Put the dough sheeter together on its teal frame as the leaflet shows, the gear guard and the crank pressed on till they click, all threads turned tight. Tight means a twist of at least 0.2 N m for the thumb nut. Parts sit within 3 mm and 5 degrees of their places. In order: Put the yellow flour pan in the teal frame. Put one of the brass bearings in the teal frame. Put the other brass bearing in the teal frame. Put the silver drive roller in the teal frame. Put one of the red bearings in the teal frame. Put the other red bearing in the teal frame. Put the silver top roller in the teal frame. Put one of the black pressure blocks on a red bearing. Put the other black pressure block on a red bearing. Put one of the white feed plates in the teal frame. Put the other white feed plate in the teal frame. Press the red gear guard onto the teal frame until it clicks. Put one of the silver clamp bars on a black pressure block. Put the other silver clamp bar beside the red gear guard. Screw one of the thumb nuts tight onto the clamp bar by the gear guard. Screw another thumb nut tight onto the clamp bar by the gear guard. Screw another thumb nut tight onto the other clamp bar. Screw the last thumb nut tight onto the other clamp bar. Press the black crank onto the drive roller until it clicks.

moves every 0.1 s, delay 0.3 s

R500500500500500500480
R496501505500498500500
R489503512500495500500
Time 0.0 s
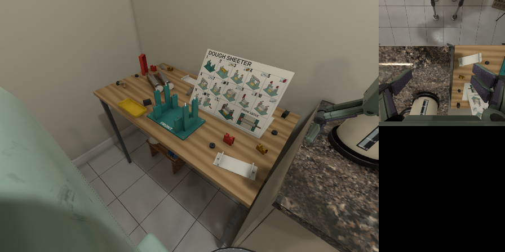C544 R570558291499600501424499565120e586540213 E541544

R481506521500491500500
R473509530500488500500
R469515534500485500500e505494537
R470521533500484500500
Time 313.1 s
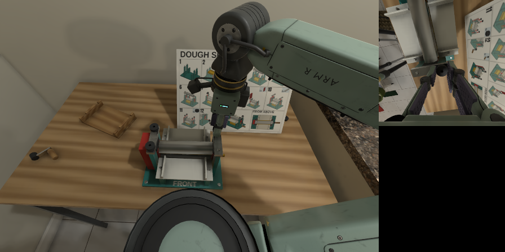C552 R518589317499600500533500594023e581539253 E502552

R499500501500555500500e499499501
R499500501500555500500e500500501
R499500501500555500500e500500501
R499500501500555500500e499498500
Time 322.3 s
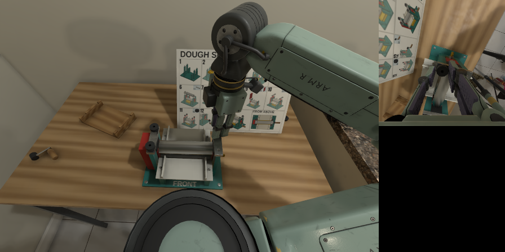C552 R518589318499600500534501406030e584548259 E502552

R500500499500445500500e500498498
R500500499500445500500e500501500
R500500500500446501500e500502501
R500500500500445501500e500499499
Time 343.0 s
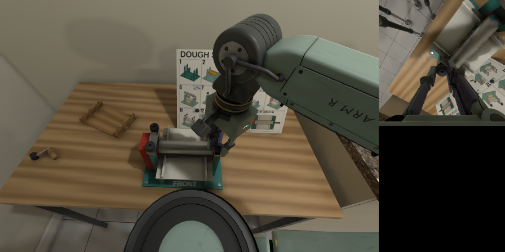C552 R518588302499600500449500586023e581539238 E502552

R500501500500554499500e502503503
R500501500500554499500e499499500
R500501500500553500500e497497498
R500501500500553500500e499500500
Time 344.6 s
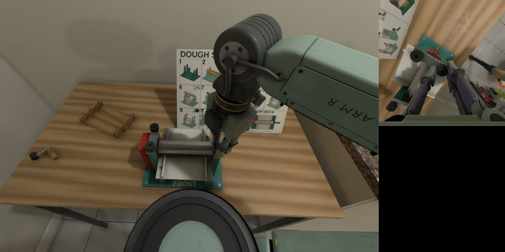C552 R518588302499600500539501408023e581539238 E502552

R499500499499530500500
R499500499500511500500
hold
hold
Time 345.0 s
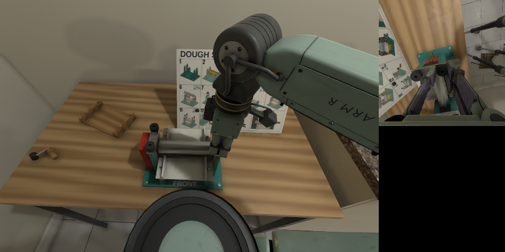C552 R518588302499600500466500406023e580538238 E502552

R499500500499500500510
R499500500499497500506
R499500499500478501500e510519512
R500500500500456501500
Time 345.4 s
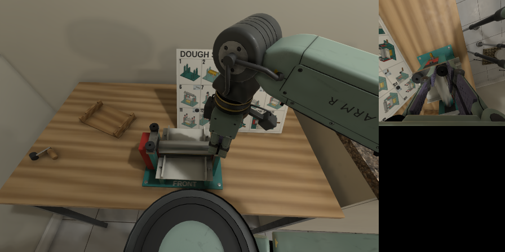C552 R518588302499600500462500408023e580537237 E502552

R501501501500447501500e511528520
R500500501500445500500e505512510
R499500499500446500500e502505505
R500500499500445500500e501502502
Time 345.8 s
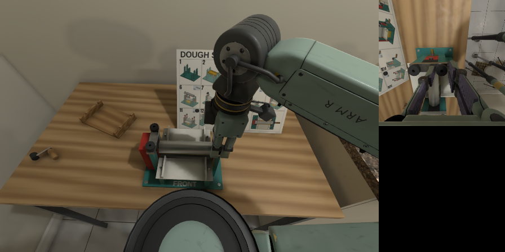C552 R517588302499600499505500400030e583544243 E502552

R500500500500445501500e500500499
R500500500500445501500e500500500
R500500500500445500500e502502501
R500500500500445500500e501500500
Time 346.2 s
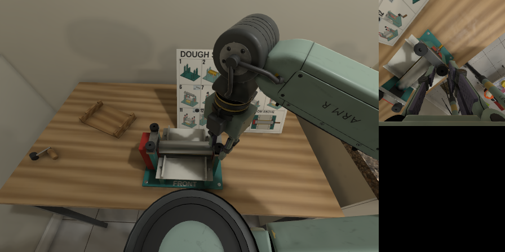C552 R517588302499600499577500436030e585548246 E502552

R500500500500445501500e499498497
R500500500500445501500e499497496
R500500500500445501500e500500500
R500500500500445501500e501501500
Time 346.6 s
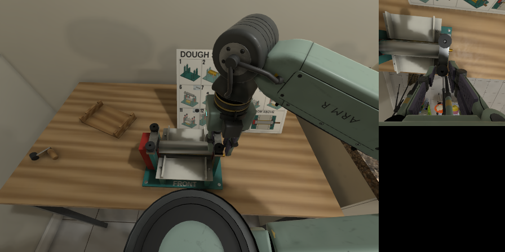C552 R517588302499600499599501514030e585548246 E502552

R500500500500445500500e500498499
R500500499500446500500e502503501
R500500500500446501500e501503501
R501500501500445501500e500500499
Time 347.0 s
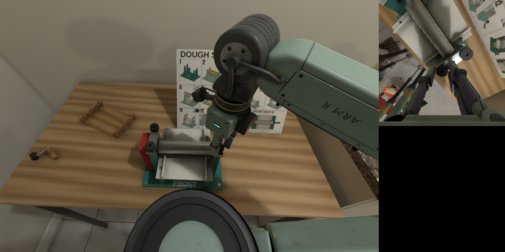C552 R517588302499600499556501583030e585548245 E502552

R501500500500446500500e500498498
R500500499500446500500e501501500
R500500500500446501500e501503501
R500500501500446501500e500500499
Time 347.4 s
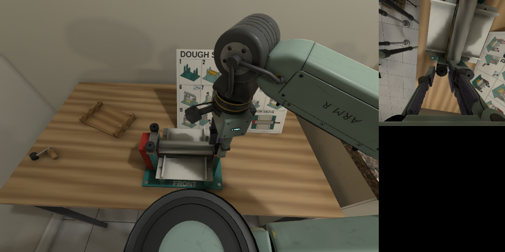C552 R518588302499600500476500597030e585549246 E502552

R500500500500445500500e499496498
R500500500500446500500e500500501
R500500500500446501500e501502500
R500500501500445501500e503509506
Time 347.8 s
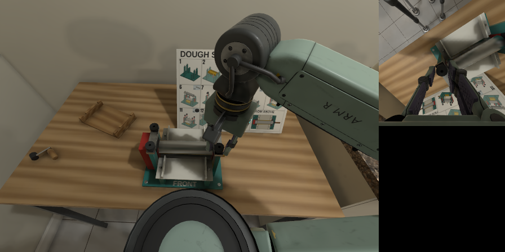C552 R518588302499600500412499547030e585549246 E502552

R500500500500446500500e506522519
R500500500500450500489
R500500501500468500500
R500501500500491500500
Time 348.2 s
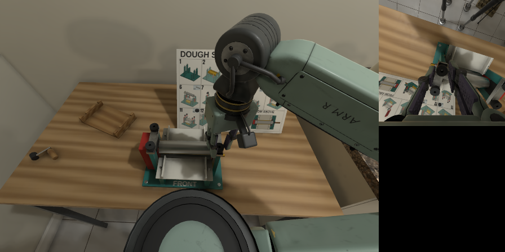C552 R518588302499600500406499467030e585550247 E502552

R500500500500520499500e498483487
R500500500500544499500
R500500499500554499500e490461469
R500500499500556500500
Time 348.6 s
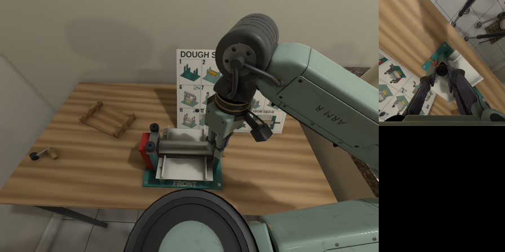C552 R518588302499600500422499437024e587560254 E502552

R500500499500554500500e484462471
R500501499499556499500e488472481
R499501499499555499500e496491495
R499501499499554500500e500501501
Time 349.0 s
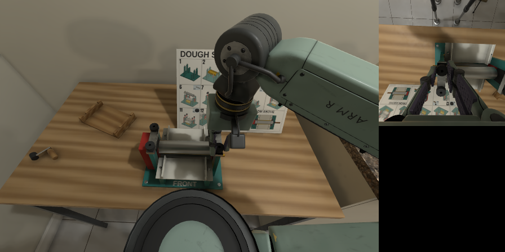C552 R518588302499600500401499512023e584545243 E502552

R499501499500555499500e502503503
R499501499500555499500e501502503
R499501500499555500500e499498500
R499501500499554500500e499498500
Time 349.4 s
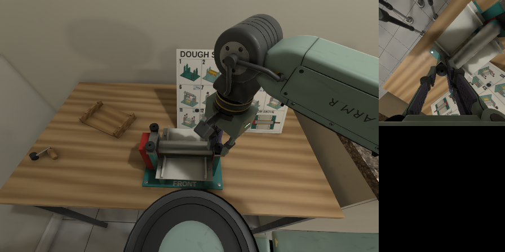C552 R518588302499600500442499582023e580539238 E502552

R499501500500555500500e501502501
R499501500500555500500e501503503
R499501500500555500500e501503503
R499501500500554499500e499497500
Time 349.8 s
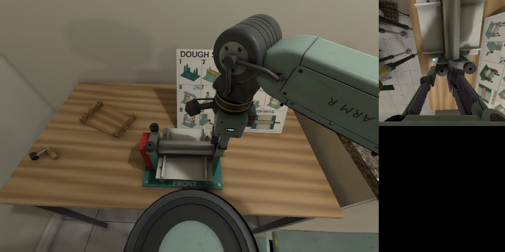C552 R518588302499600500521500598023e580538238 E502552

R499501500500554499500e498496499
R499501501500554500500e500500501
R499501501500554500500e501502503
R499501501500554500500e501503503
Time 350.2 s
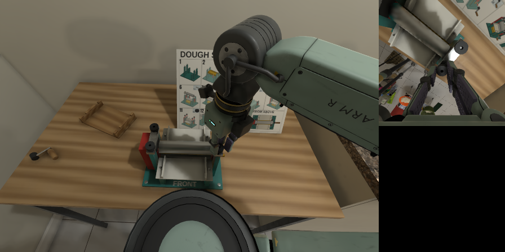C552 R518588302499600500587501549023e581539238 E502552

R500501501500555500500e500501499
R500500501500554499500e499497499
R500501501499555499500e500498501
R500500500499554499500e501501503
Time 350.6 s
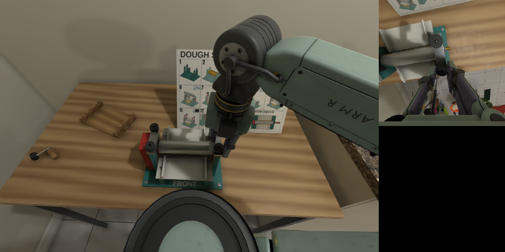C552 R517588302499600500595501469023e581539238 E502552

R500500500500554499500e502503503
R500500500500554499500e501502502
R500500500500554499500e499498499
R500500500500551500500e499498497
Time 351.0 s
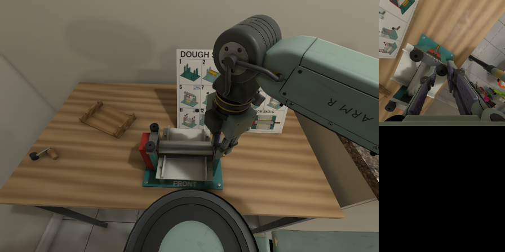C552 R517588302499600500540500408023e581539238 E502552

R500500500500533500500e500499499
hold
hold
hold
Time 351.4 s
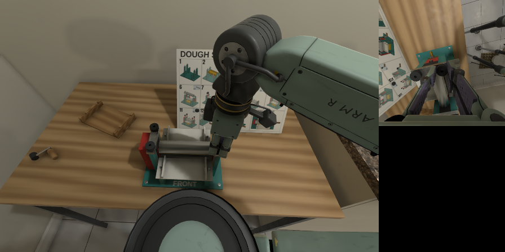C552 R518588302499600500466500406023e581539238 E502552

R500500500500501500510
R500500500500498500506
R500500500500478500500
R500500500500457500500
R500500500500447500500e510525519
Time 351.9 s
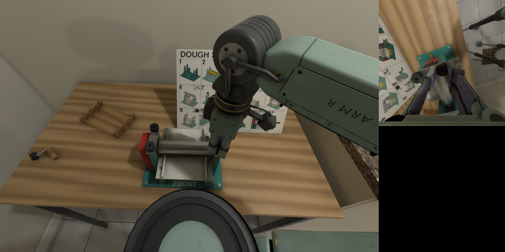C552 R517588302499600500462500408024e581539238 E502552

R500500500500446500500e504512510
R500500500500445500500e501503503
R500500500500445501500e501504503
R500501500500446501500e501503501
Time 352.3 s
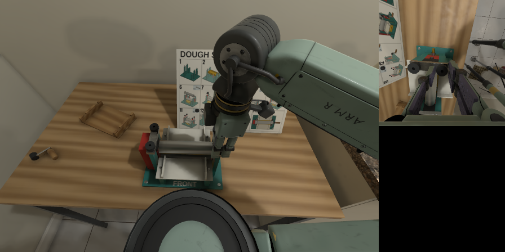C552 R517588302499600500515500401029e584547244 E502552

R500501500500447500500e499498500
R500500500500445500500e500499501
R500500500500444500500e501502502
R500500500500445501500e500500499
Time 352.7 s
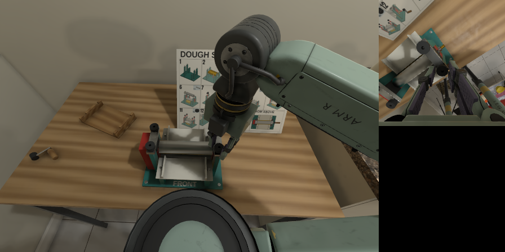C552 R517588302498600500583501444029e585549245 E502552

R500500499500445501500e498497497
R500499500500445500500e499496498
R500500500500445500500e501501501
R500500500500445501500e501502500
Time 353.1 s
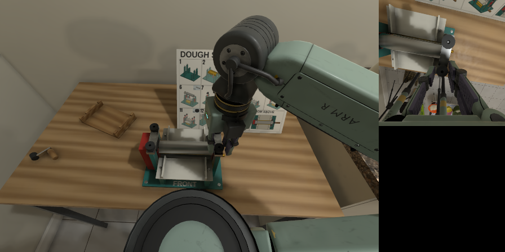C552 R517589302499600500597501524029e585549246 E502552

R500500500500445501500e500499498
R500500500500446500500e501501501
R500500500500446500500e501502502
R500500500500446501500e500500499
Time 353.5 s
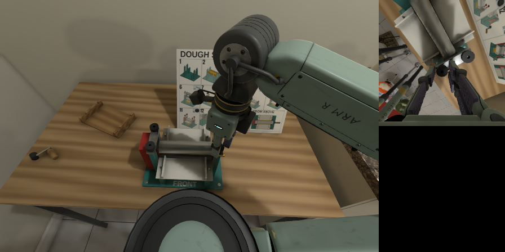C552 R517588302499600500546501589029e585549246 E502552

R501500500500445501500e499498497
R501500500500447500500e500500500
R500500500500446500500e501502502
R500500500500445501500e500500500
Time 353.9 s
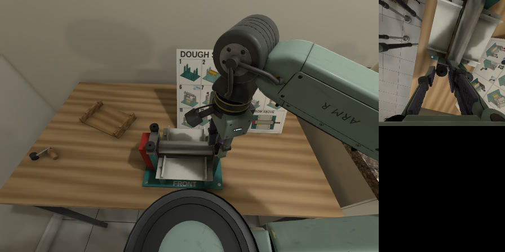C552 R517588302499600500465500594029e585549246 E502552

R500500500500445501500e499497498
R500500500500445500500e500499500
R500500500500446500500e503511509
R500500501500445501500e506526521
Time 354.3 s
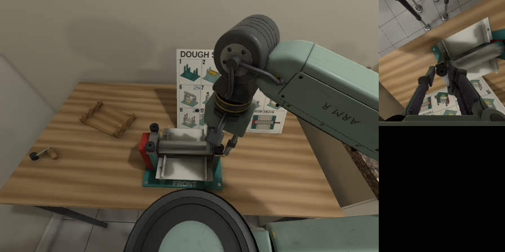C552 R518588302499600500408499539029e585549246 E502552

R500500501500450501489
R500500500500467500500e503520518
R500501500500492499500
R500500499500520499500
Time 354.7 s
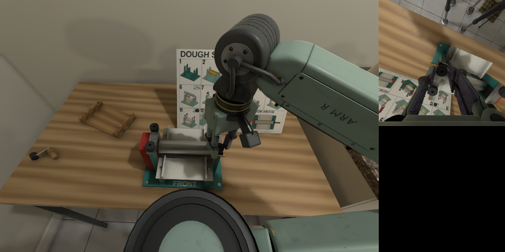C552 R518588302499600499409499458030e586554250 E502552

R500500499500544500500e494471476
R500500499500553500500
R500500499500555499500e487460470
R499500499499555499500
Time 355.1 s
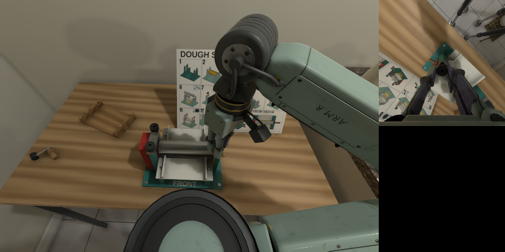C552 R518588302499600500417499444024e587557252 E502552

R499501499499555500500e488475482
R499501499500556500500e495491492
R499501500500555499500e501500500
R499501500500555499500e502502503
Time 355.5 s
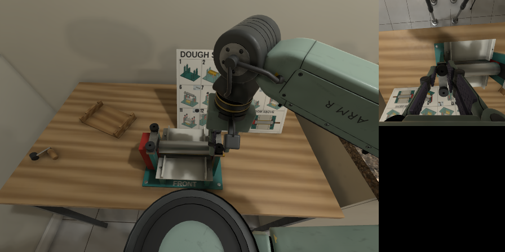C552 R518588302499600500402499521024e582541240 E502552

R499501500500555500500e500500499
R499501500500555500500e499499499
R499501500500554500500e500501502
R499501500500554500500e500502503
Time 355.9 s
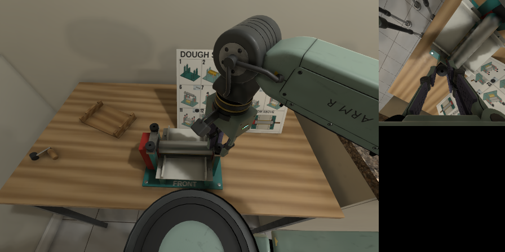C552 R518588302499600500451500587024e581539239 E502552

R499501500499554500500e498497500
R499501500499554500500e498496499
R499501500500554499500e500500501
R500501500500554499500e501503503
